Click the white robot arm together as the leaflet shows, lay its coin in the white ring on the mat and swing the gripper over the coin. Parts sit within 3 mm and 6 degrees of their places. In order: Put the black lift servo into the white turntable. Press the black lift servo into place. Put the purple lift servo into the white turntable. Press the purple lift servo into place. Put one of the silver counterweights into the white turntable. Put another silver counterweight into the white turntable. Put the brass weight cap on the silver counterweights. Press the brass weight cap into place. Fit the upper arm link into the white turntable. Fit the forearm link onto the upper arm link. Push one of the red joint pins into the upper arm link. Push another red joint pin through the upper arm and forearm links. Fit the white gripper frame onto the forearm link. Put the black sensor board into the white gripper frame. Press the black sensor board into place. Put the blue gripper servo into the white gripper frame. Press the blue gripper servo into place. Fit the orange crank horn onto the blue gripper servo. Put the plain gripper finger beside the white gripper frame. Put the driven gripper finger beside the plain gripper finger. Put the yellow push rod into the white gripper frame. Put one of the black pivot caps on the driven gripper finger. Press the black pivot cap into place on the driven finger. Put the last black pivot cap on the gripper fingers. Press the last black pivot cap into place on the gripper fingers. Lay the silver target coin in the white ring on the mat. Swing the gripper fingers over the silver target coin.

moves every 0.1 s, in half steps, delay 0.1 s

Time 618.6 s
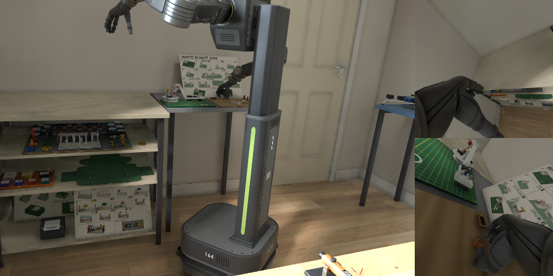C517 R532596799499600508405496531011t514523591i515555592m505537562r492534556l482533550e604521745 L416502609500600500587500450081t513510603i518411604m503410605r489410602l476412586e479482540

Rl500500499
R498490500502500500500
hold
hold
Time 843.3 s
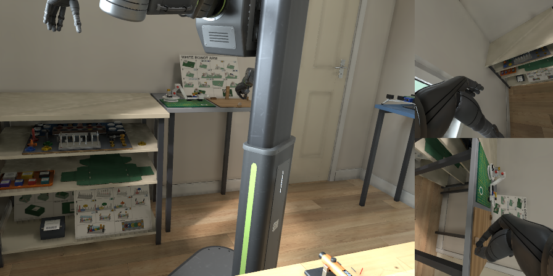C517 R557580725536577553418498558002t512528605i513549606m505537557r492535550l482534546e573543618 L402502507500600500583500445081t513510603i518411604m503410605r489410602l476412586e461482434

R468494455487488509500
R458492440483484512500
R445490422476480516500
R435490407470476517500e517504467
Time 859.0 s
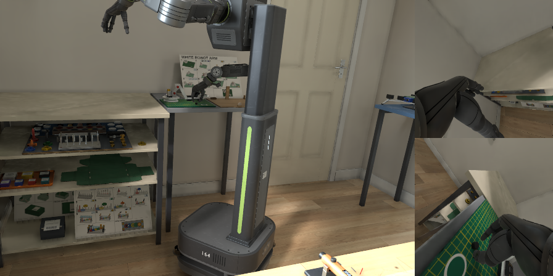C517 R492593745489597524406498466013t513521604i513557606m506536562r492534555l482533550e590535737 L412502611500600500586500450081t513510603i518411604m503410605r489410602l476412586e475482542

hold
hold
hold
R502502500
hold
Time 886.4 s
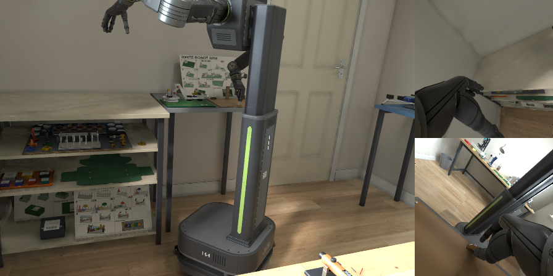C517 R556590755500600498532498405006t513526605i513552605m505537563r492534555l482533550e597496765 L412502611500600500586500450081t513510603i518411604m503410605r489410602l476412586e475482542

R500518500e494516497
hold
hold
hold
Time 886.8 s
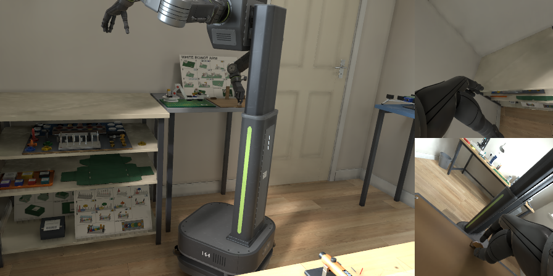C517 R556593755500600498532498405006t513526605i513552605m505537563r492534555l482533550e597498765 L412501611500600500586500450081t513510603i518411604m503410605r489410602l476412586e475482542

R500500498
hold
Rt500505499i500498500
Rt500507499i501496500
Rt500506500
Rt500504500i501496500
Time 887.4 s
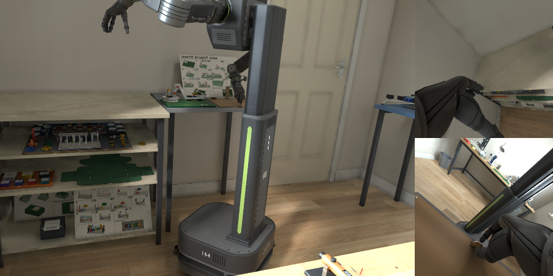C517 R556593755500600498532498405002t513529604i513551605m505537563r492534555l482533550e597499765 L412502611500600500586500450081t513510603i518411604m503410605r489410602l476412586e475482542

Rt500503500i500496500
Rt500504500i500496500
Rt500504500i500496500
Rt500502500
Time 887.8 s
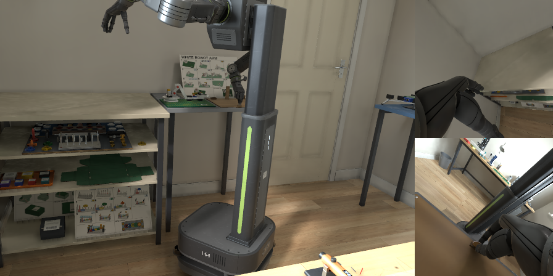C517 R556593755500600498532498405000t513533605i514546605m505537563r492534555l482533550e597499765 L412501611500600500586500450081t513510603i518411604m503410605r489410602l476412586e475482542

Rt500504498i501495498m500500499l500500499
Rt501508496i502491496m500500497r500500498l501500498
R502500500t501509496
Rt501509497m500500497r500500497l501500498
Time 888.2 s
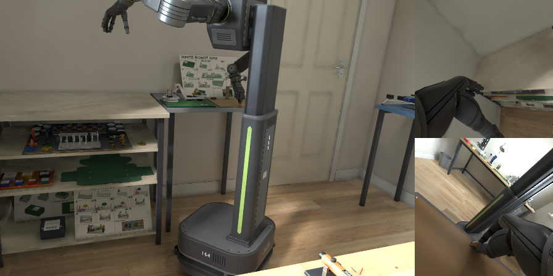C517 R556593755500600498532498405000t513534604i514545605m505537562r492534555l482533550e597499765 L412502611500600500586500450081t513510603i518411604m503410605r489410602l476412586e475482542

Ri501492497m500500497l501500498
Rr500500498
Rm500500497r500500498l500500498
hold
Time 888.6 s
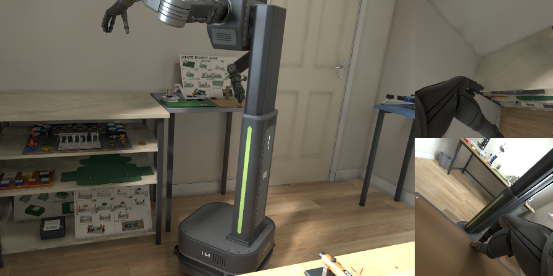C517 R556593755500600498532498405000t513535604i514545605m505537558r492534552l483533547e597498765 L412501611500600500586500450081t513510603i518411604m503410605r489410602l476412586e475482542

Ri501491497m500500497r500500498l500500498
R502498500
R500486498m500500498r500501498l500501498
R496474498500504500500
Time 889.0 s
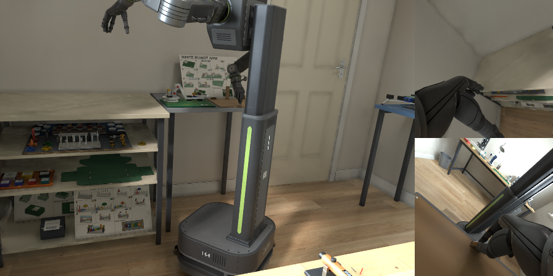C517 R556593755500600498532498405000t513535604i514545605m505537555r492533550l482533545e597498765 L412501611500600500586500450081t513510603i518411604m503410605r489410602l476412586e475482542

R472468495494516499500m500501498r500501498
R443470491488530497500e485508507
R417478486482546496500e480530502
R401484485478558498500e476544498
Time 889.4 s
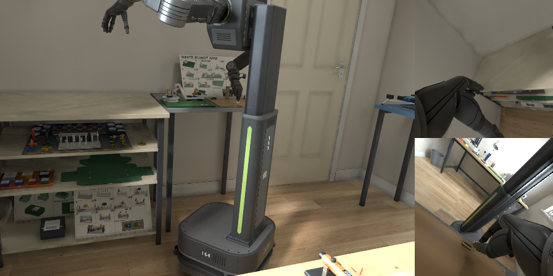C517 R551588754501600495523495403000t513535604i514545605m505538553r492535548l482534544e596496766 L412501611500600500586500450081t513510603i518411604m503410605r489410602l476412586e475482542

R397490484474566500500r500501499l500501499e479554490
R397496484474570502500
R399498484474572504500
R403500485473572507500
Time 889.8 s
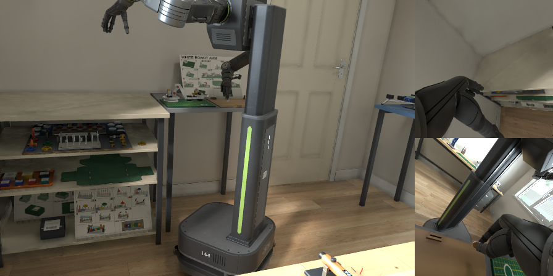C517 R535587751498598482489482402000t513535604i514545605m505538553r492535547l482535543e593504765 L412502611500600500586500450081t513510603i518411604m503410605r489410602l476412586e475482542

R403500485475572510500
R403502485475572512500
R401506483479570514500
R403510483481566514500
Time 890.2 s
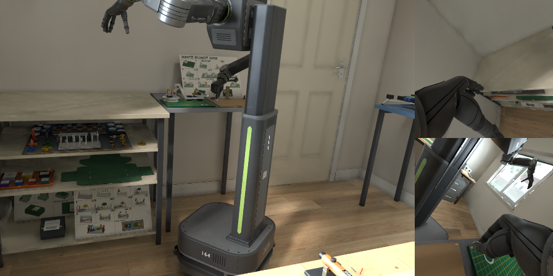C517 R519587749485595472455468417000t513535604i514545605m505538553r492535547l482535543e592512761 L412502611500600500586500450081t513510603i518411604m503410605r489410602l476412586e475482542

R413512484485556515500
R427516487487544513500
R451520491491530509500
R471522493495520506500
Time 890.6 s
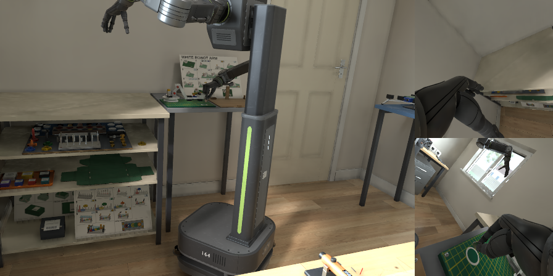C517 R505589746471591470436458436000t513535604i514545605m505538553r492535547l482535543e591521755 L412502611500600500586500450081t513510603i518411604m503410605r489410602l476412586e475482542

R488516497
R496510498
hold
hold
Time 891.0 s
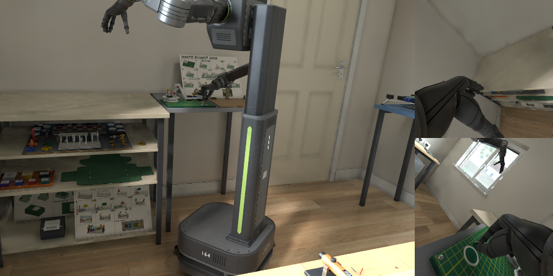C517 R503591746467590471433456441000t513535604i514545605m505538553r492535547l482535543e590525752 L412502611500600500586500450081t513510603i518411604m503410605r489410602l476412586e475482542

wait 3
R502502500
R502504500
R502506498
R500506498
hold
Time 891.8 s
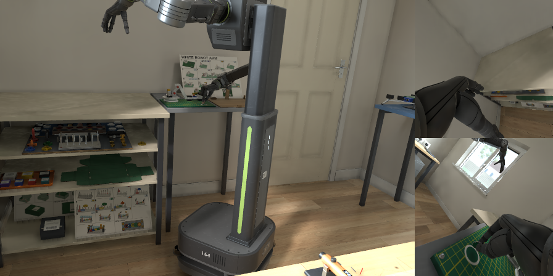C517 R503592746467590471433456440000t513535604i514545605m505538553r492535547l482535543e589525751 L412502611500600500586500450081t513510603i518411604m503410605r489410602l476412586e475482542

hold
hold
hold
R502500500t501504499i501496499
Rt500501500i500499500
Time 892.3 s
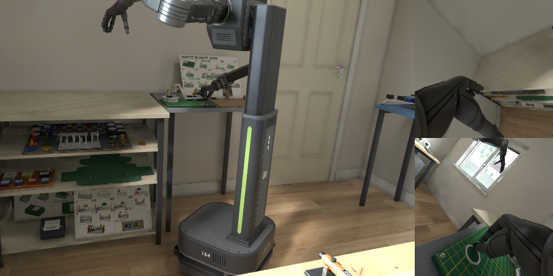C517 R502593745467590471433456440000t513535604i514545605m505538553r492535547l482535543e589526751 L412502611500600500586500450081t513510603i518411604m503410605r489410602l476412586e475482542

Rt500499500i500501500
Rt500498500i500502500
Ri500502499
Rt500497500i499503500
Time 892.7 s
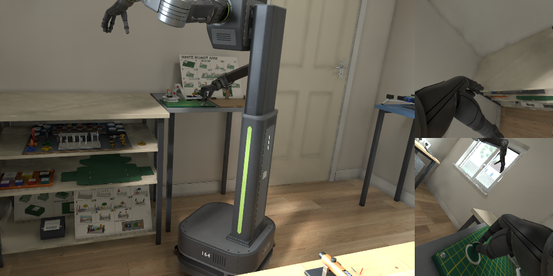C517 R502593745467590471433456440000t513533605i514546606m505538553r492535547l482535543e589526751 L412502611500600500586500450081t513510603i518411604m503410605r489410602l476412586e475482542

Rt500493500i499507500m500498503r500500502l500500502
Rm500499503r500499503l500499503
Rt500495500m500499506r500499506l500498505
hold
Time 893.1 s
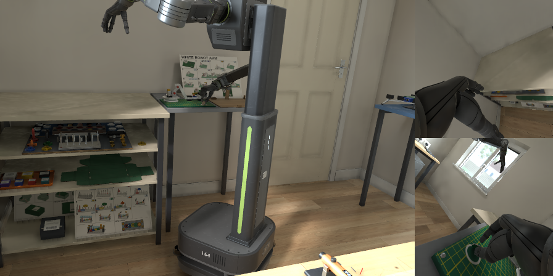C517 R502593745467590471433456441005t512527605i513552605m505537555r492535549l482534545e589526751 L412502611500600500586500450081t513510603i518411604m503410605r489410602l476412586e475482542

Rl500500502
Rm500500502r500500502l501500501
Rm500500502r500499503l501500502
Rr500500502
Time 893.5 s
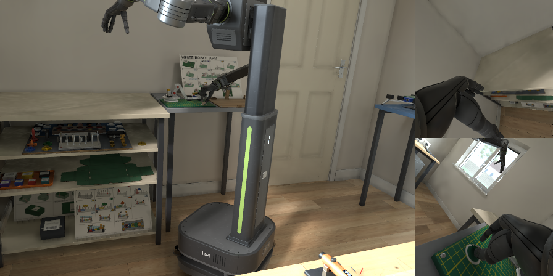C517 R502593745467590471433456440007t513525605i513554605m506536560r492534554l482533548e589526751 L412502611500600500586500450081t513510603i518411604m503410605r489410602l476412586e475482542

R502502500m500500502r500500501
R502504500
R502506500
R504506500m500500501
R506506503
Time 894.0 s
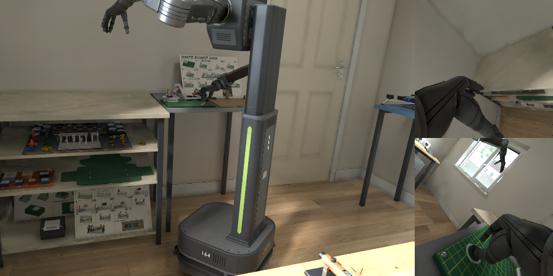C517 R502593746467590471433456441007t513525605i513554605m506536562r492534555l482533550e589526751 L412502611500600500586500450081t513510603i518411604m503410605r489410602l476412586e475482542

R508504505
R509502507
R511500507t500499500
R513500509
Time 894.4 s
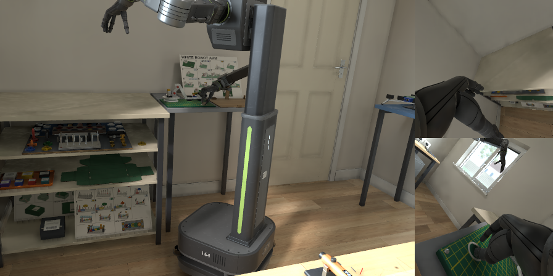C517 R503594746467590471433456441006t513526604i513554605m506536562r492534555l482533550e589526751 L412502611500600500586500450081t513510603i518411604m503410605r489410602l476412586e475482542

R513500509t500498500
R511496507
R509490507
R506482505
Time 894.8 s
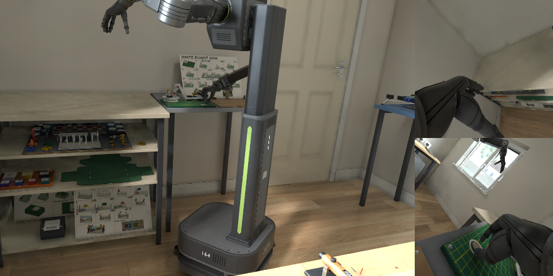C517 R505594747467590471433456441007t513526604i513554605m506536562r492534555l482533550e590526751 L412502611500600500586500450081t513510603i518411604m503410605r489410602l476412586e475482542

R506472503
R504470502
R504478500
hold
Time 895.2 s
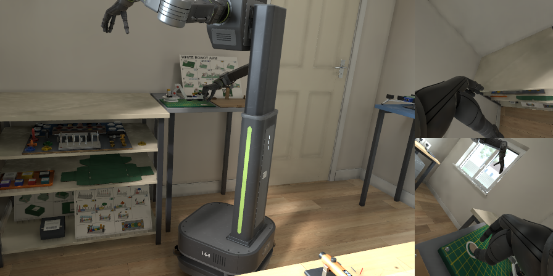C517 R506591748467590471432456441008t513525604i513554605m506536562r492534555l482533550e591523752 L412502611500600500586500450081t513510603i518411604m503410605r489410602l476412586e475482542

hold
hold
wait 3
R500486500502502498500t500497500i500503500
R500472502505506494500
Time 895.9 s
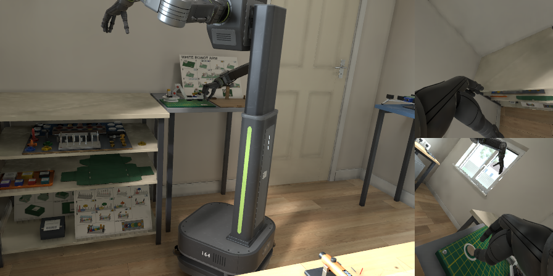C517 R506589748467590471433456440008t513525604i513554605m506536562r492534555l482533550e592523752 L412502611500600500586500450081t513510603i518411604m503410605r489410602l476412586e475482542

R495454514511514489500
R487442527516522481500
R475444550521532472500
R463454569524540464500
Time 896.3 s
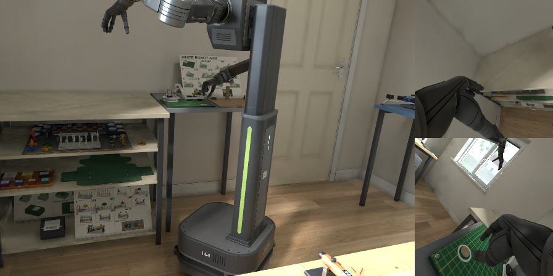C517 R505584750471593477427463443012t512522604i513556605m506536562r492534555l482533550e595517756 L412502611500600500586500450081t513510603i518411604m503410605r489410602l476412586e475482542

R458470582522542462500
R458484586520540464500
R462498579517534471500
R470506565512528477500
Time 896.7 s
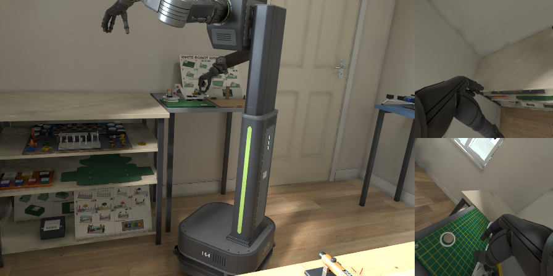C517 R500579762487599493411485456012t512522604i513557605m506536562r492534555l482533550e590506766 L412502611500600500586500450081t513510603i518411604m503410605r489410602l476412586e475482542

R480514544509520485500
R490516525505512490500
R497514512
hold
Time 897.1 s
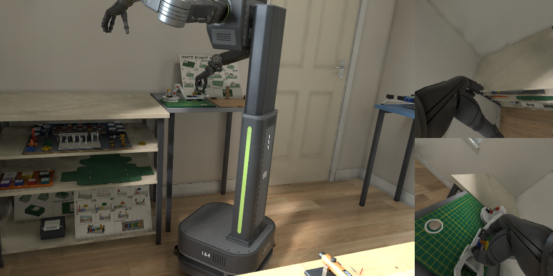C517 R496581771497600499406497467012t512522604i513557605m506536562r492534555l482533550e585508768 L412502611500600500586500450081t513510603i518411604m503410605r489410602l476412586e475482542

hold
hold
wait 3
R502506498
R502514498
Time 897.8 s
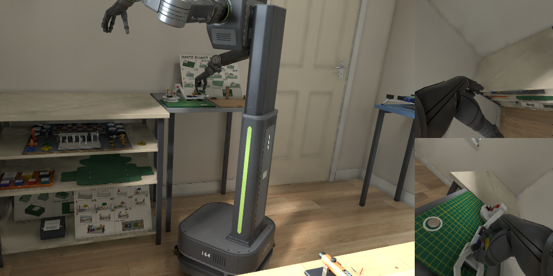C517 R496582771498600499405498468012t512522604i513557605m506536562r492534555l482533550e584508767 L412502611500600500586500450081t513510603i518411604m503410605r489410602l476412586e475482542

R502520498
R502520500
R500514500
hold
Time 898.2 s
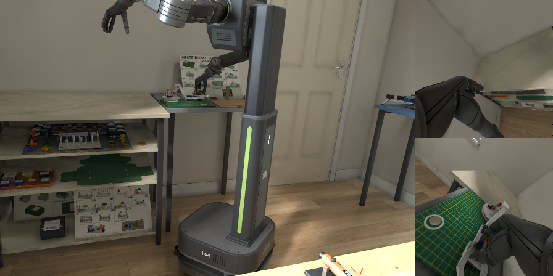C517 R496585771498600499405498468012t512522604i513557605m506536562r492534555l482533550e584510767 L412502611500600500586500450081t513510603i518411604m503410605r489410602l476412586e475482542

hold
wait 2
Rt500505500i500495500
hold
Ri500494500
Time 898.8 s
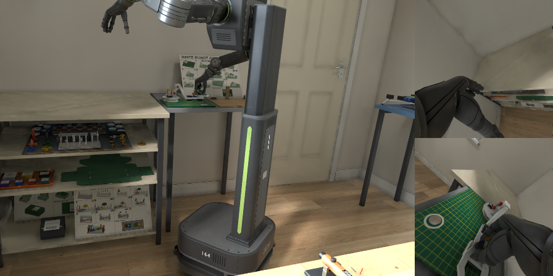C517 R496585771498600499405498468011t512522604i513556606m506536562r492534555l482533550e583511766 L412502611500600500586500450081t513510603i518411604m503410605r489410602l476412586e475482542

Rt500504500i500494500
Rt500504500i501494500
Rt500501500i500497499
Rt501505498i501493497m500500498r500500499l500500499
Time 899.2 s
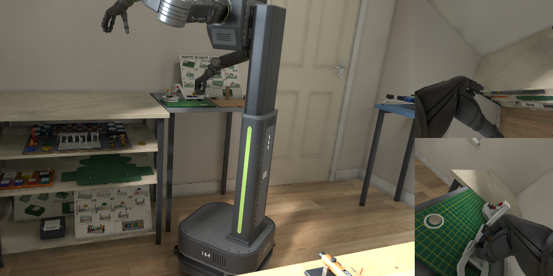C517 R496585771498600499405498468004t512527605i513550606m506536562r492534555l482533550e583511766 L412502611500600500586500450081t513510603i518411604m503410605r489410602l476412586e475482542

Rm500500497r500500497l500500498
Rt501508498i501492498
Rm500500497l500500498
Rm500500497r500500498l500500498
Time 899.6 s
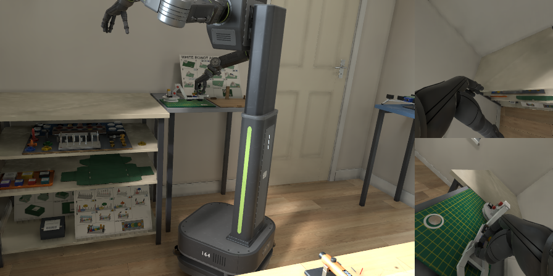C517 R496585771498600499405498468003t513527604i513549605m506536560r492534553l482533548e583511766 L412502611500600500586500450081t513510603i518411604m503410605r489410602l476412586e475482542

Rt500505499i501493498
Rl500501499
Rr499501499
Ri501494498
R504500498
R504500496500502500500
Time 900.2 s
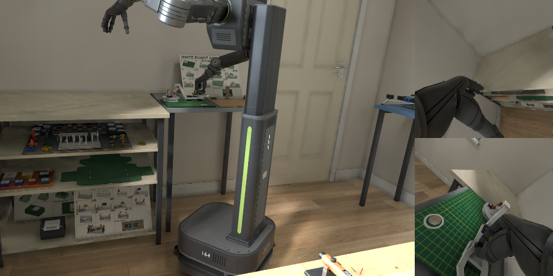C517 R496585771498600499405498468003t512527605i513549606m506536557r491535551l482534546e583511766 L412502611500600500586500450081t513510603i518411604m503410605r489410602l476412586e475482542

R505500492500504498500
R505500486500508498500
R508500481502512500500
R508500475500516500500
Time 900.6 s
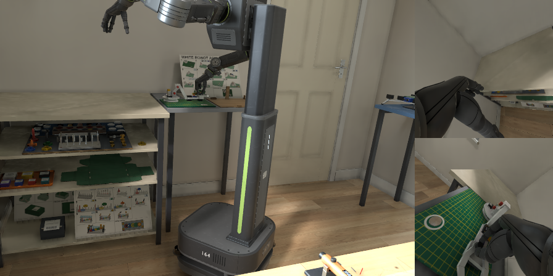C517 R496585770499600499405498470003t512527604i513550606m506536557r491535551l482534546e584511766 L412502611500600500586500450081t513510603i518411604m503410605r489410602l476412586e475482542

R509500469500520500500
R507498465500522500500
R506500460500524500500
R506500458500526502500
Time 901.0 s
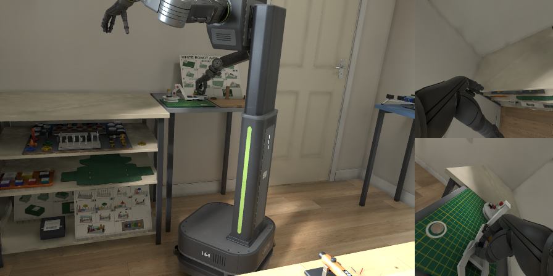C517 R497585766499600500402499479003t512527604i513550606m506536557r491535551l482534546e586510766 L412502611500600500586500450081t513510603i518411604m503410605r489410602l476412586e475482542

R504500456500528502500t502505499i501492498
R502500454500528502500t502506499
R500498454500530500500t502506498m500501499l500500499
R498500456500530500500r500500499
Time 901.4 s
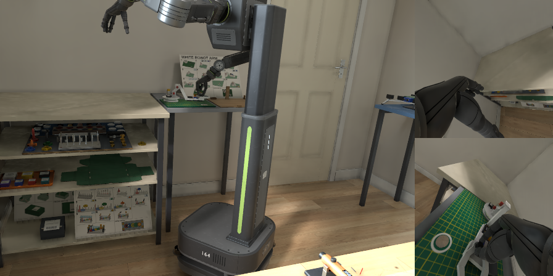C517 R497585760498600500400498493003t513527605i513550606m506536557r491535551l482534546e589513762 L412502611500600500586500450081t513510603i518411604m503410605r489410602l476412586e475482542

R498500458500530500500
R496500457500528500500
R496500461502526500500
R495498463502524500500e505544450
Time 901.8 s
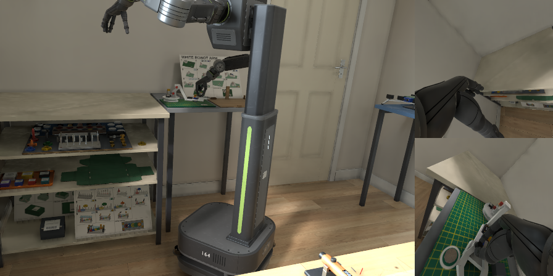C517 R497585753498600500400498509004t513527604i513550606m506537556r491535550l482534545e592521753 L412502611500600500586500450081t513510603i518411604m503410605r489410602l476412586e475482542

R495500467502522500500
R495500473500518500500
R496500480500514500500
R497498486500510500500
